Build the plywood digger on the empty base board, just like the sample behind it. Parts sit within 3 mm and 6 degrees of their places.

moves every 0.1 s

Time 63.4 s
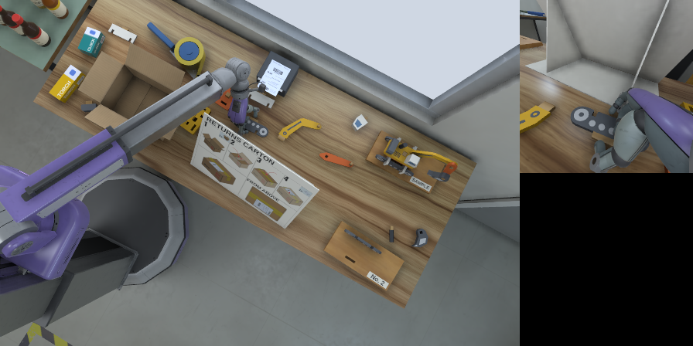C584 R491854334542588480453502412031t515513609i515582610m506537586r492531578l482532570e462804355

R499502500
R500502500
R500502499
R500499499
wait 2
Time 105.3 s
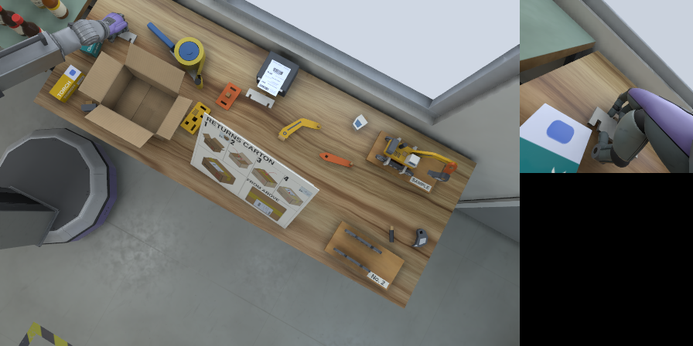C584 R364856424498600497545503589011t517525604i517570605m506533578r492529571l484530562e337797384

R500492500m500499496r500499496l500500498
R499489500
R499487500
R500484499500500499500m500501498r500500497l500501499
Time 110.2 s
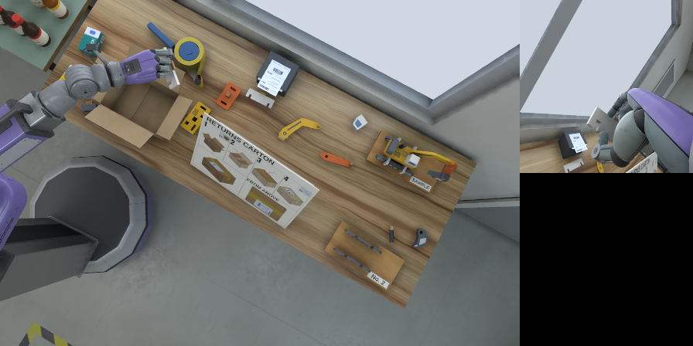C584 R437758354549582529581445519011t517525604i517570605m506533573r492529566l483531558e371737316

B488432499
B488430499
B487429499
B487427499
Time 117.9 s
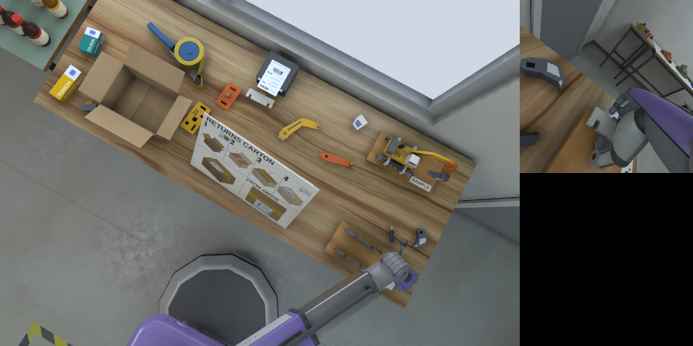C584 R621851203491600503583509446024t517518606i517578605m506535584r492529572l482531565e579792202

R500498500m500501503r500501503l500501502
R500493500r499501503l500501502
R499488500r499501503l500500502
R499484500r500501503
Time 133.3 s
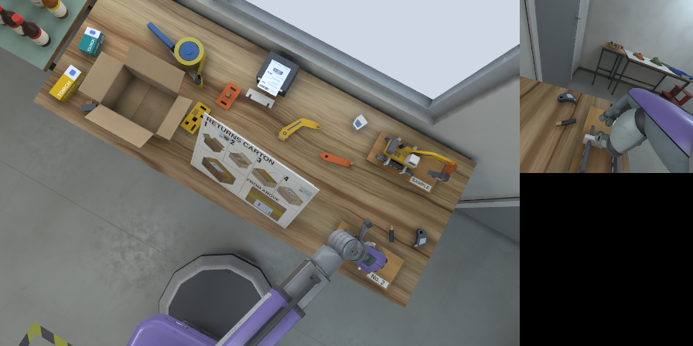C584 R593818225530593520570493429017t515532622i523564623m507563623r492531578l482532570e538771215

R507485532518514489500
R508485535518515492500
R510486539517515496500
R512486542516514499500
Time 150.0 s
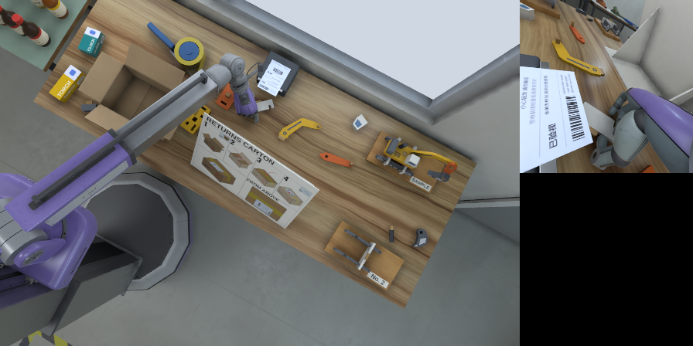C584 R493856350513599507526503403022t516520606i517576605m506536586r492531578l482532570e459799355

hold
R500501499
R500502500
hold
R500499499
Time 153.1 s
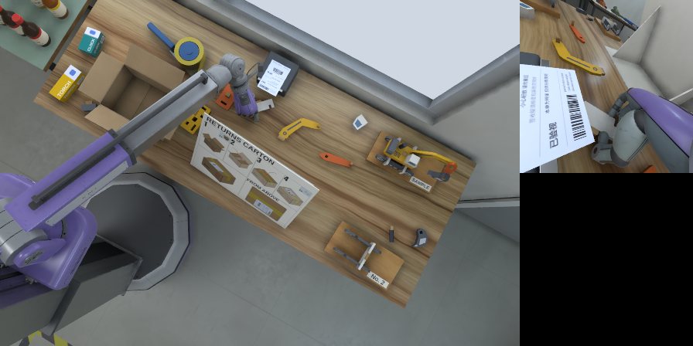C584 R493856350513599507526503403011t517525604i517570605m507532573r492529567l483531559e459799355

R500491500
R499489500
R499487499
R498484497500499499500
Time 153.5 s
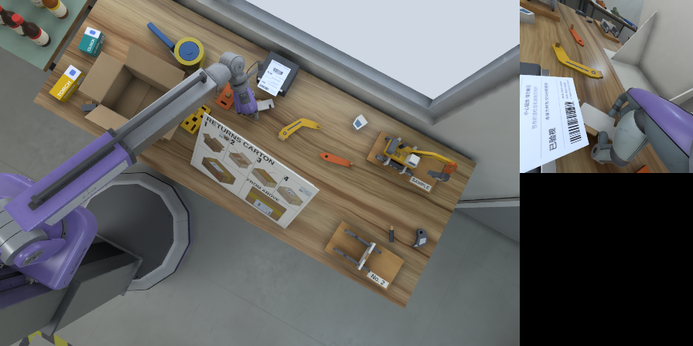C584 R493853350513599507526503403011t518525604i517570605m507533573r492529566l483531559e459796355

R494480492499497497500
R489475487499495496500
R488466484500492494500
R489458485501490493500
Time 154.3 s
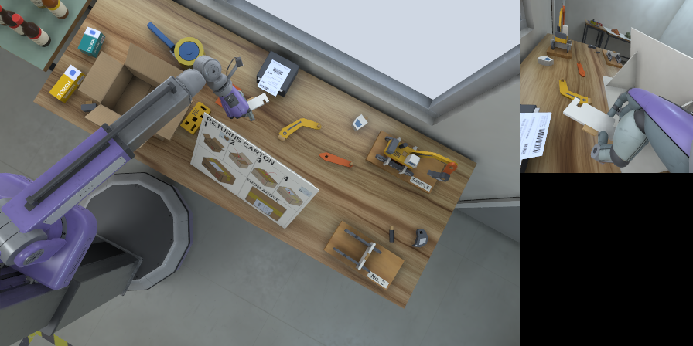C584 R489823343527595514549499413011t518525604i517570605m507533573r492529566l483531559e441773341

R502455500501487491500
R502454500501487491500
R501455500501487491500
R501455500501488491500
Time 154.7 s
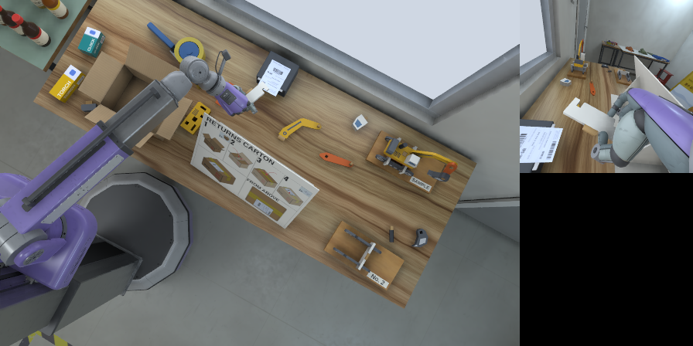C584 R490804343535591521564493423011t518525604i517570605m507533573r492529566l483531559e434760334

R501455499501488490500
R500455498501489489500
R499458497501490490500
R499461497500491491500
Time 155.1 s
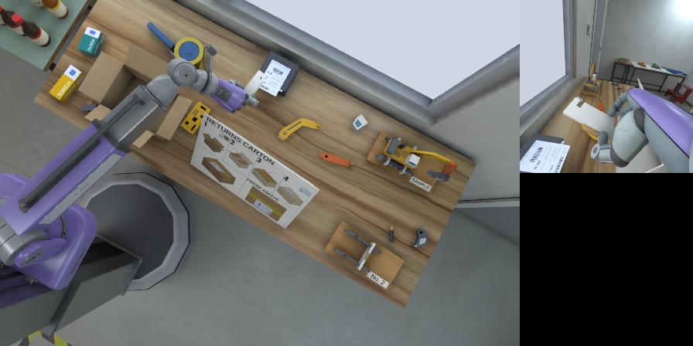C584 R490786343543586528574484435011t518525604i517570605m507533573r492529566l483531559e428750327

R499469497501493493500
R499479497501496495500
R499489498
R500496499
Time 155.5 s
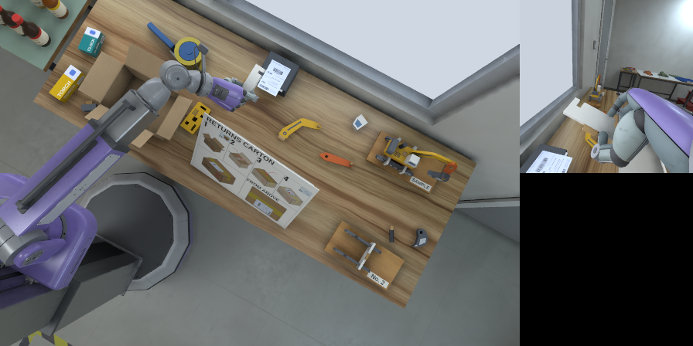C584 R490776342547582532577479440011t518525604i517570605m507533573r492529566l483531559e425744323

hold
hold
hold
B500499500
B499495500
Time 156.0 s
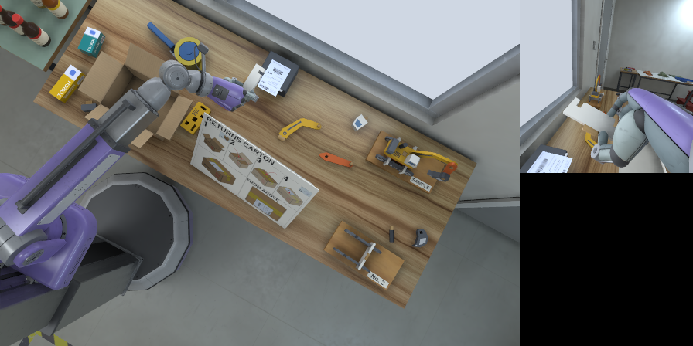C584 R490776342547582532577479440011t518525604i517570605m507533573r492529566l483531559e425744323

B497488500
B496482500
B495476500
B494470500
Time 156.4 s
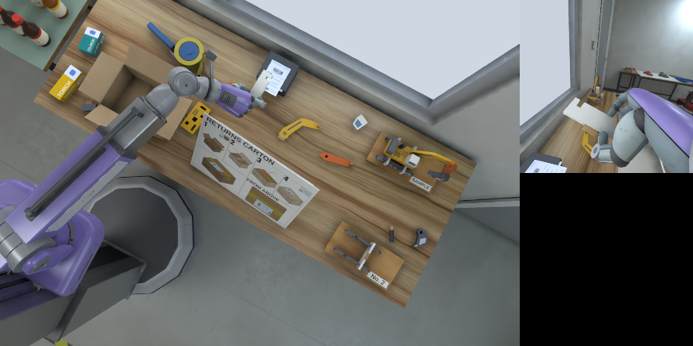C584 R497776337547582532577479440011t518525604i517570605m507533573r492529566l483531559e431744319

B493465501
B492460501
B490455500
B489449500
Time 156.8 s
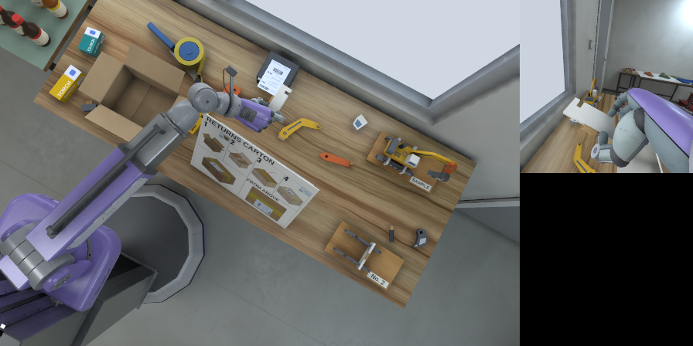C584 R511776326547582532577479440011t518525604i517570605m507533573r492529566l483531559e444744308

B489446501
B488442501
B487438500
B486434500
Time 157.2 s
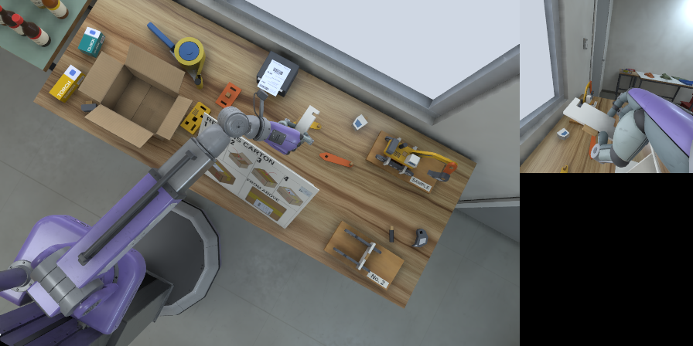C584 R531776310547582532577479440011t518525604i517570605m507533573r492529566l483531559e464744292

B486433501
B485431501
B485429501
B485427501
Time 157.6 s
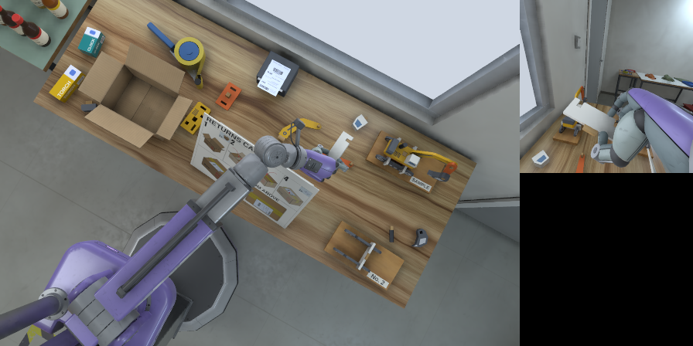C584 R555776291547582532577479440011t518525604i517570605m507533573r492529566l483531559e487744273

B485428501
Rt500505498i501496499r499501498 B484427500
B485427500
B485428501
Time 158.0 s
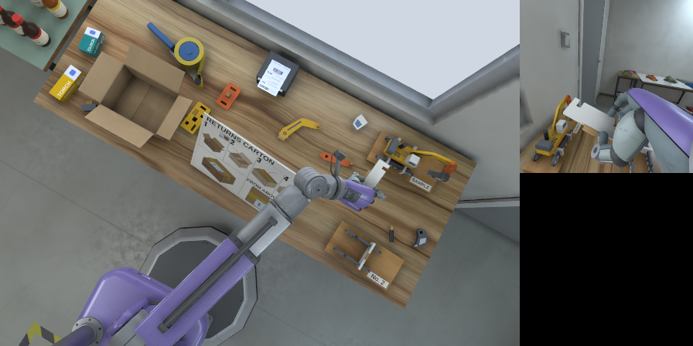C584 R580776271547582532577479440011t518525604i518570605m507533573r492529566l483531559e512744254

B485430501
B485432501
B486435500
B487437500
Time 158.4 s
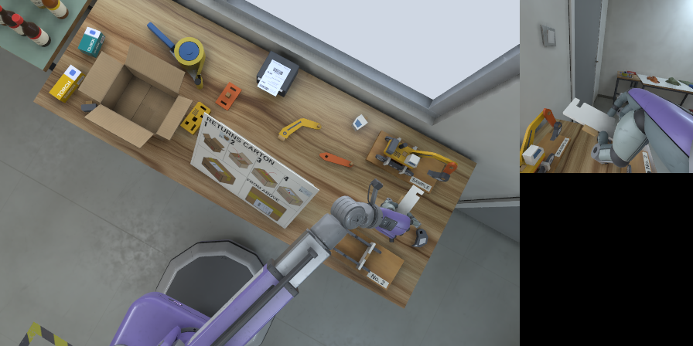C584 R603776253547582532577479440011t518525604i518570605m507533573r492529566l483531559e535744235

B488441501
B489445501
B489449500
B490454500
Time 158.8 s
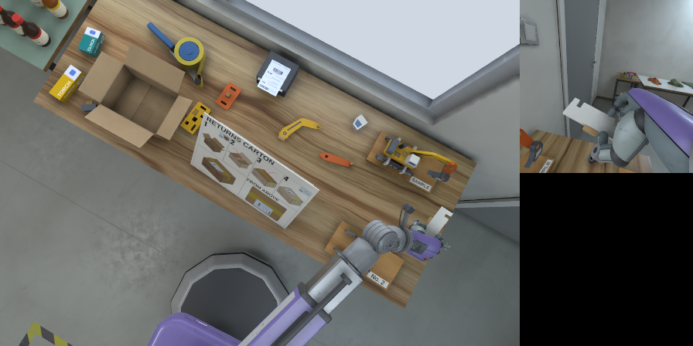C584 R621776239547582532578479440011t517525604i518570605m507533573r492529566l483531559e554744220

B492459501
B493464501
B494470500
B495477500
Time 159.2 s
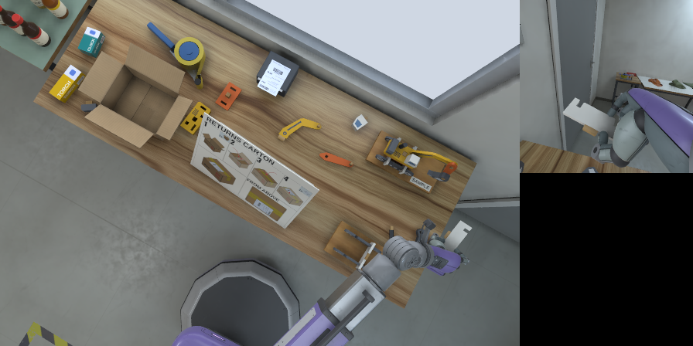C584 R633776230547582532578479441011t517525604i518570605m507533573r492529566l483531559e567744211

B496482500
B497488500
hold
hold
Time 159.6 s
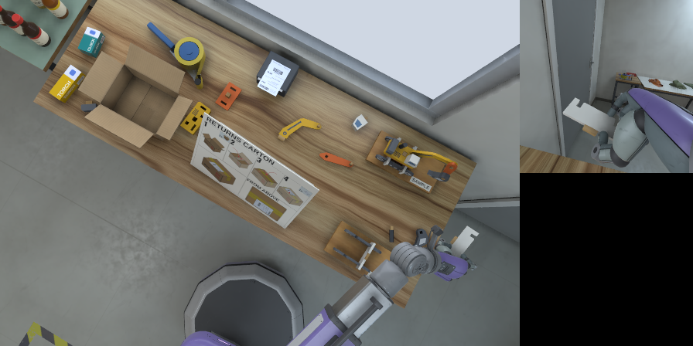C584 R636776227547582532578479441011t517525604i518570605m507533573r492529566l483531559e571744207

hold
hold
hold
R499503498497498502500
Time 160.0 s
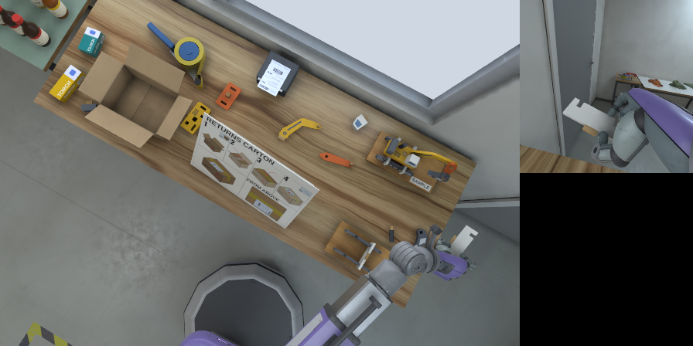C584 R636776227547582532578479441011t518525604i518570605m507533573r492529566l483531559e571744207

R498507496493496504500
R498512494488493508500
R497515493484491511500
R497517493482488513500
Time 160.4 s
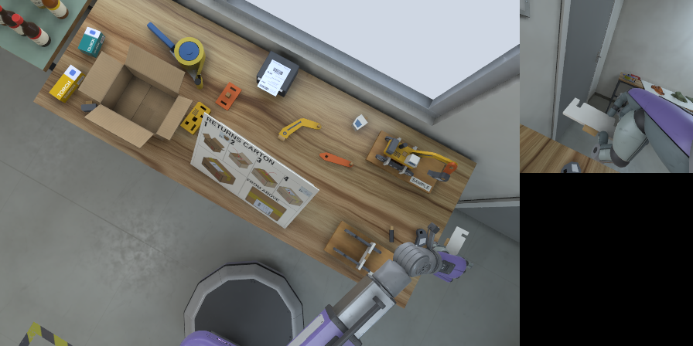C584 R634782225533592520586479454011t517525604i518570605m507533573r492529566l483531559e573745207

R497518493481486514500
R497519493482485515500
R497519493483485515500
R497518493484484515500
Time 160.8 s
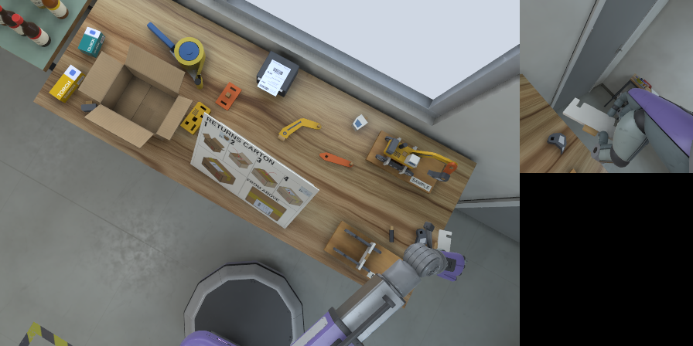C584 R632791221511599500597489478011t517525604i518570605m507533573r492529566l483531559e579745207

R497517493484482515500
R497517494485481515500
R497517494486481515500
R497518494488480515500
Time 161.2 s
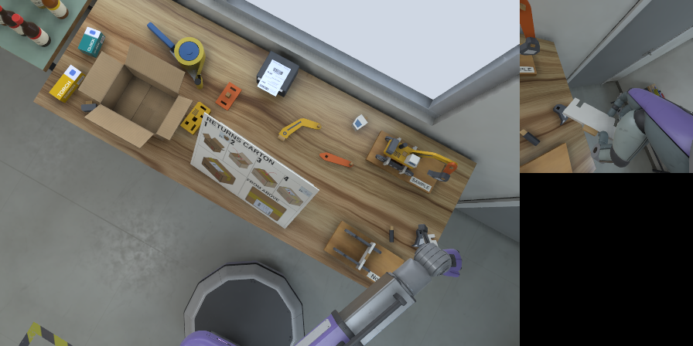C584 R630799218492597479599509505011t517525604i518570605m507533573r492529566l483531559e586747208

R496517494489479515500
R496517493490478514500
R496518493491477514500
R496518494492477514500
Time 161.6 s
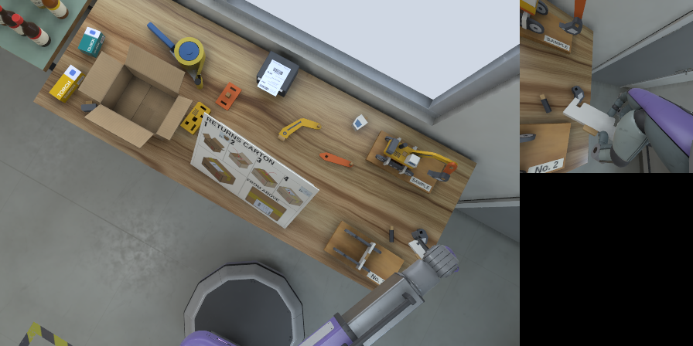C584 R628806215483590461589531533011t517525604i518570605m507533573r492529566l483531559e593751207

R496517494493477514500
R496517494495476513500
R495518493496475512500
R495517493497475511500
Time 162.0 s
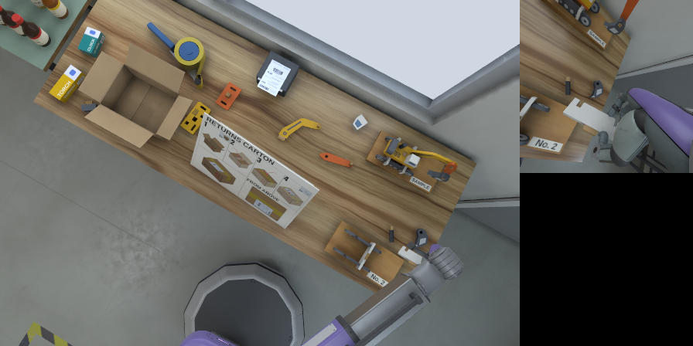C584 R627814212483584448566549557011t517525604i518570605m507533573r492529566l483531559e599756206

R495517493499474510500
R495517493500474510500
R495517493501474509500
R494517493502474509500
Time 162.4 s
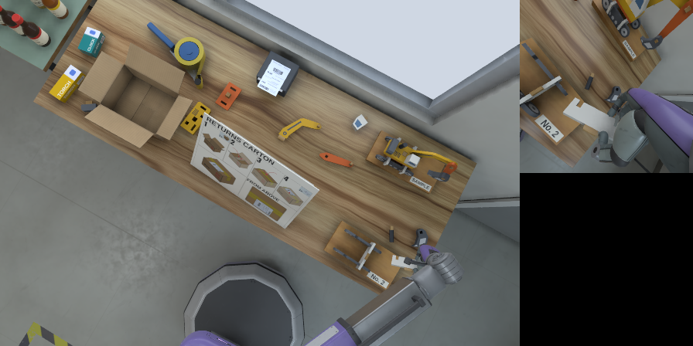C584 R625821210493582443533556576011t517525604i518570605m507533573r492529566l483531559e602761202

R494518493503473508500
R495518493504473507500
R495518493504474507500
R495518493505474508500
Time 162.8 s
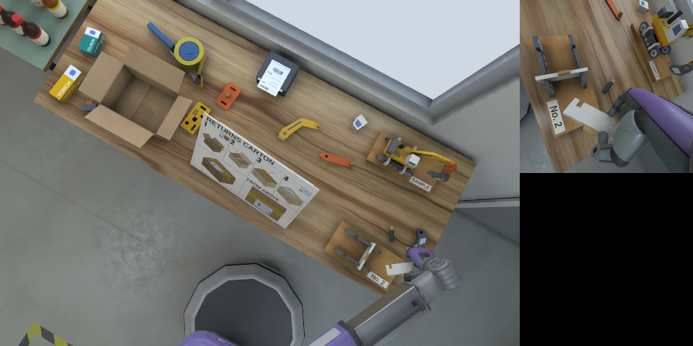C584 R623829207505585447495553584011t517525604i518570605m507533573r492529566l483531559e604768198

R495517493505474508500
R496518492506474508500
R496518493506475509500
R497517494506476512500
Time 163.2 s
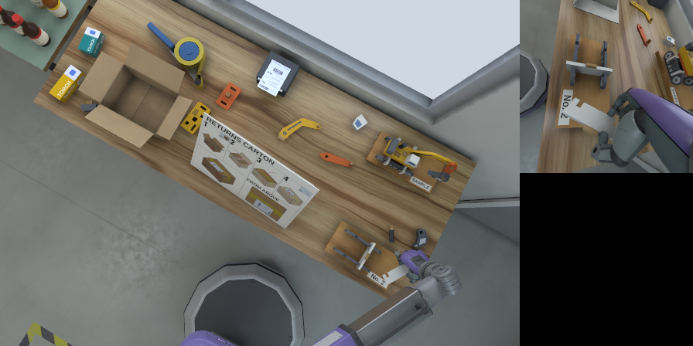C584 R622837205512590458458543580011t517525604i518570605m507533573r492529566l483531559e608775193

R498516495505477515500
R500515496505479517500
R500515496505480518500
R500515496506482517500
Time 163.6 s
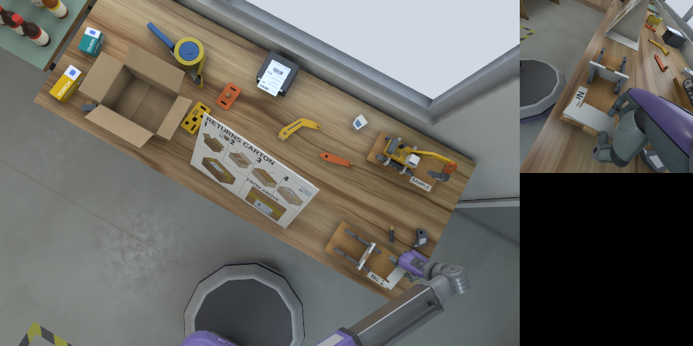C584 R621844203501594467427524564011t517525604i518570605m507533573r492529566l483531559e620784193

R500513497507484514500t501505499i500496499
R500512498505489510500
R500509499503494505500
R500508499
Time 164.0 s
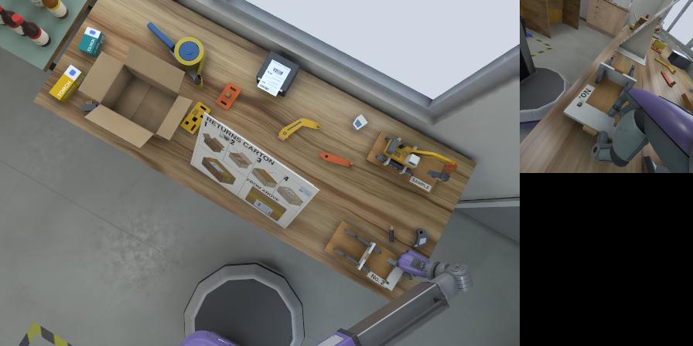C584 R621849203494596473417510554011t518525605i517570605m507533573r492529566l483531559e627792194

R500508499t501503498
R500505499500500500500t500501500i500499500r500500499l500500501
R499501500t499500500i500501500r500500501l500500501
Rt500499500r499500500l501500500
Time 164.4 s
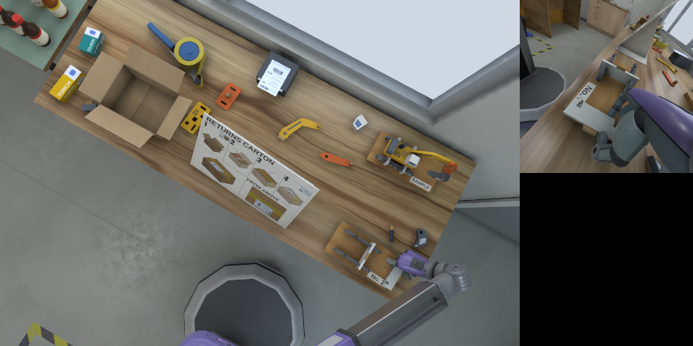C584 R621851203494596473417510554012t518525605i517571605m507533573r492529567l483531559e628794193

Rt500499500i500501500r500500499l501500500
Rt500498500i500502500r500500499
Rt499497501i499504500
Rt499494502i499507500m500501504r500500503l500500502
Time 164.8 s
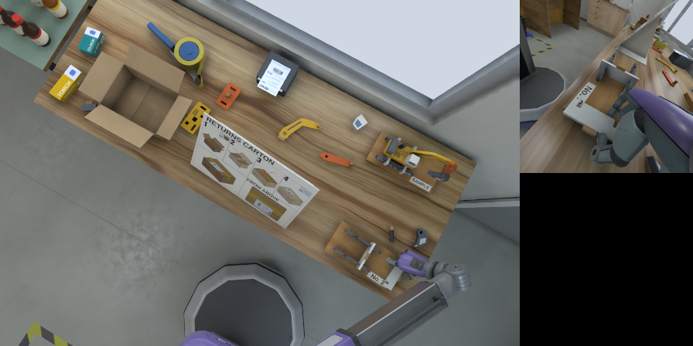C584 R621851203494596473417510554016t517522605i517573605m507533573r492529567l483531559e628794194

Ri499507500m499502508l500499505
Rt499496501i499506500m499502510r500500503l500501508
Ri499505500m499502508r500501503l500501505
Rm500502506r499501503l500501504
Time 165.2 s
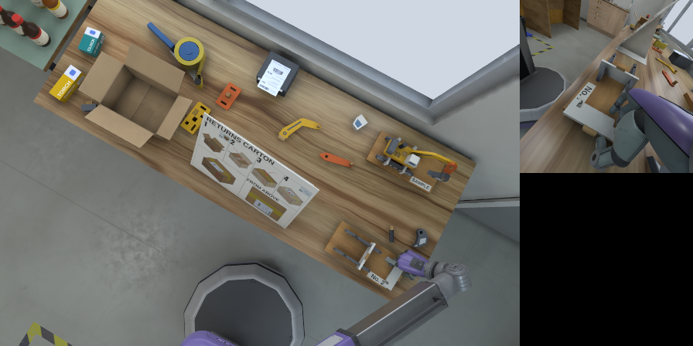C584 R621851203494596473417510554025t516517607i516580605m506535584r492530572l482531565e628794193

R500499499r499501503
R500494499r499501503l500501502
R500488500i500501500m500500501r500501503l500501502
R499484500i500498500r500501503l500501502
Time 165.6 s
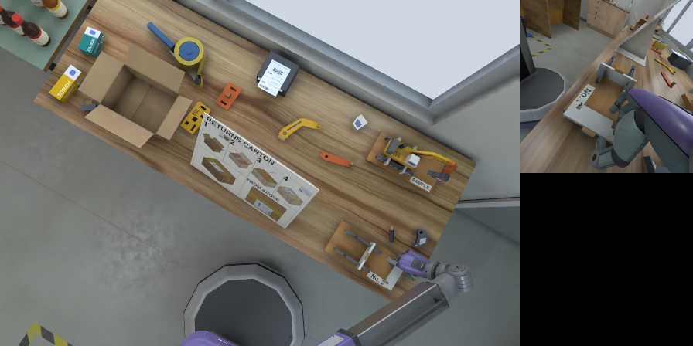C584 R621848203494596473417510554027t516517607i516581605m506536586r491531576l482532567e628792193

R499484500l500501502
R499489499i500498500l500501503
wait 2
R500499500
hold
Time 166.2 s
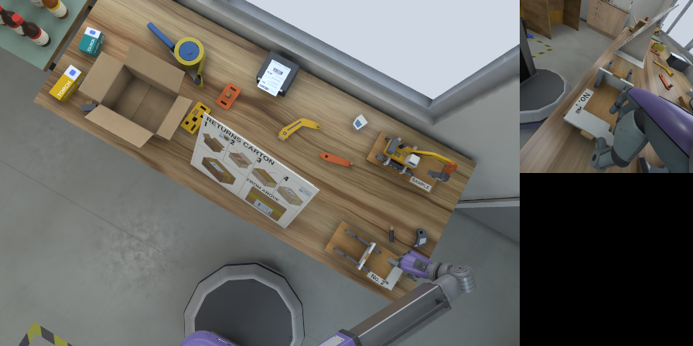C584 R621844203494596473417510554026t516517607i516579605m506536587r491532578l482532570e627789193

hold
hold
R499500500
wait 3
Ri500501502m500500501
Rt501496506i501506509m499506511
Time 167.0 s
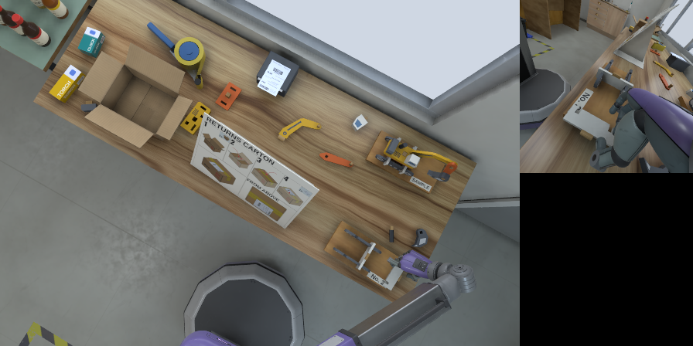C584 R621845203494596473417510554026t516517607i516579606m506536587r491532578l482532570e627789194

Rt502487512i502516514m498521527
Rt500479514i505522511m499552534
Rt496479509i505514505m501559524
Rt499487503i505505501m502545509
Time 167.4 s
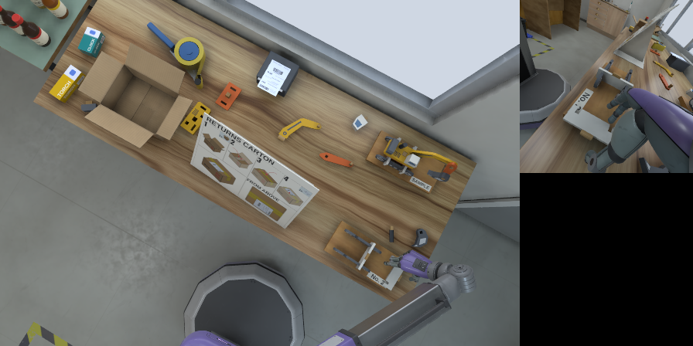C584 R621845203494596473417510554080t516497622i520601620m505582623r491532578l482532570e627789194

Rt501493500i503503499m502523499
Rt501497500
Rt499498500m500503499
R500498499499502499500t498505500i501498501m500496500
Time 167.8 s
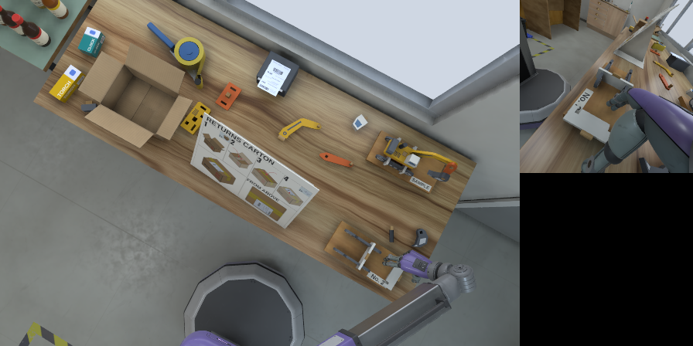C584 R621845203494596473417510554093t516490622i523604619m507605622r491532578l482532570e627789194

R500496499498506497500t499509500i501494502m500492500
R499494498498511494500t499511500i500491503m500490501
R499493498497516491500t500511499i500492502m500489500
R499492497497520489500t500511500i500493502m500489500
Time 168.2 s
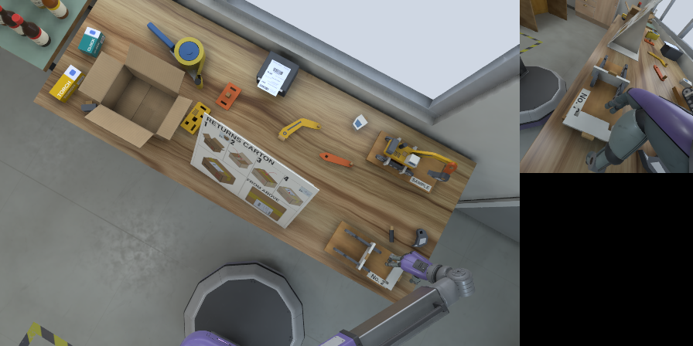C584 R621843202497595470427518565078t515502622i524595622m506594623r491532578l482532570e624785191

R500491497498523487500t500511500i500492502m500489500
R500490497498525488500t500509500i500490501m500489500
R500490497498526490500t500507500i500489500m500489500
R500491497498526493500t500505500i500489500m500489500
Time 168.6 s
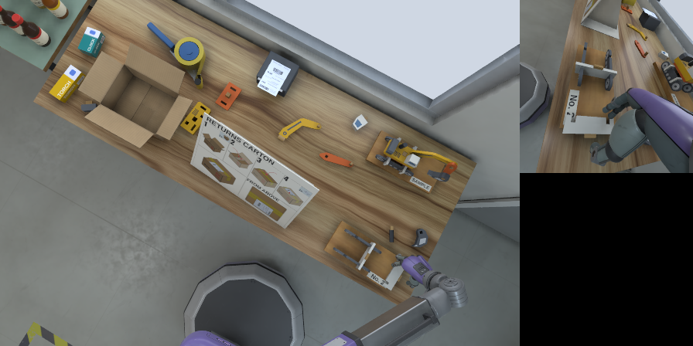C584 R622839201501594467458531585053t515513622i524583623m506580623r491532578l482532570e614779185

R501491497497527497500t500505500i500490500m500489500
R502491497496527502500t500505500i500490500m500495500
R503492497495527505500t500506500i500495500m500495500
R503493497495527506500t500507500i500494500
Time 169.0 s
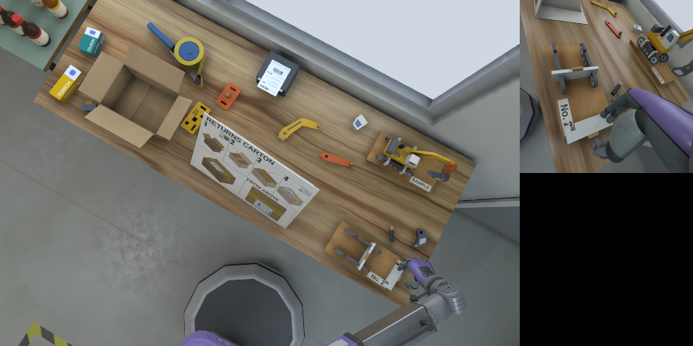C584 R622836200487592463493536593036t515520622i524572623m506571623r491532578l482532570e612776182

R503494497494527507500t500507500
R503495496494526508500t500505498i499493499m500495498r500499499l501500500
R503496496493526509500t500501500i500499500m500499500r500499500l501500501
R503497496493525509500
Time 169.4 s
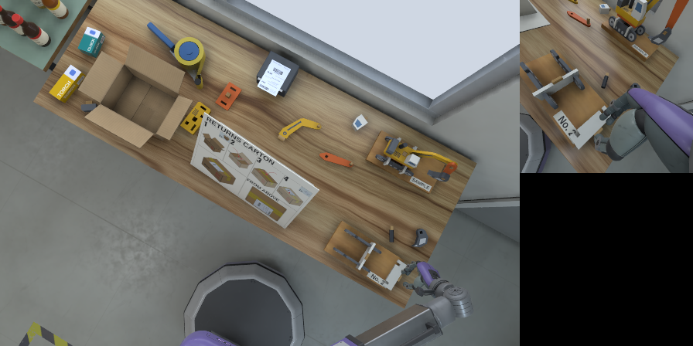C584 R623834199463586465523545586025t515526621i523566623m506566622r491531578l482532570e616775181

R503497497492525509500t500508498i500497499m500498499r500500498l501500499
R503498497492526509500t500502500i500501500m500501500r500500499l500500501
R502499496492526509500l500500501
R502500495492526508500
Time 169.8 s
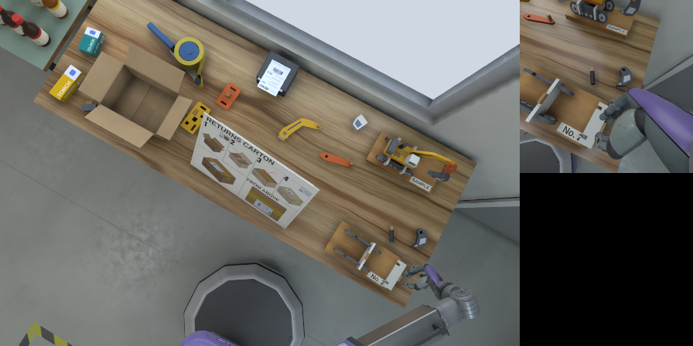C584 R623833198440576474545558567023t515529621i524567623m506567622r491531578l482532570e620775180

R502500495492526507500
R502501495492526506500
R501501495492527506500
R501502496492527505500
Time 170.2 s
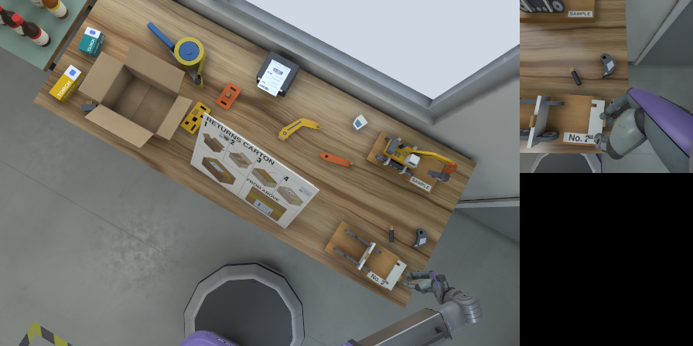C584 R624833196427567492560570539025t515528622i524568623m506568623r491531578l482532571e622776177

R501503496492526504500
R500504495492526503500
R500504495493527503500
R500505495493528503500
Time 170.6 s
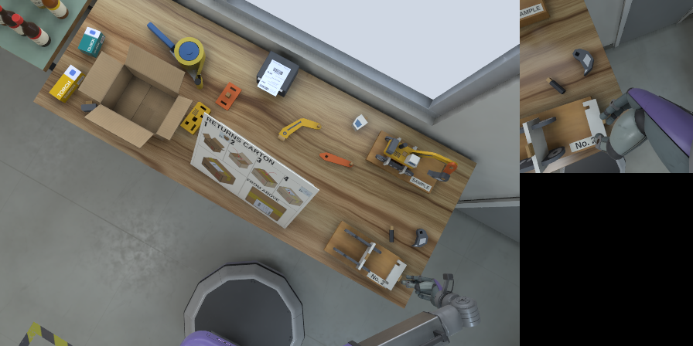C584 R624835195424564513565576507025t515528622i524568623m506568623r491531578l482532571e621778174

R500506495493527502500
R499507496493526502500
R498508497494525502500
R498509497495521501500
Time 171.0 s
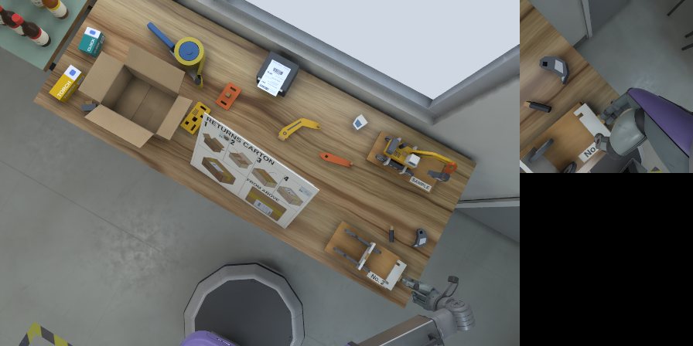C584 R624838195431563535558577475025t515528622i524568623m506568623r491531578l482532571e618780172

R499509498496515501500
R499510499497509501500
R499512500
R499513501
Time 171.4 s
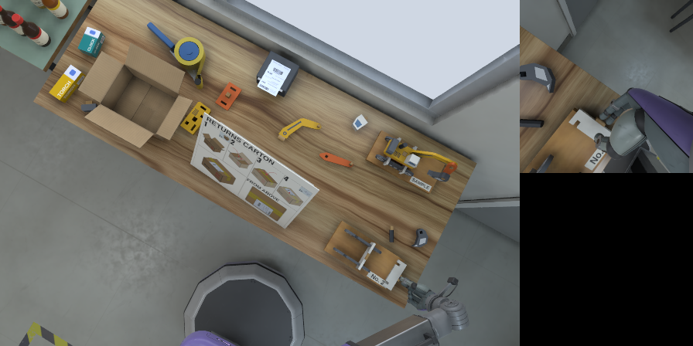C584 R624843194436564543553577464025t515528622i524568623m506568623r491531578l482532571e616783171

R499513501
R499511500
R499508500
R497506501
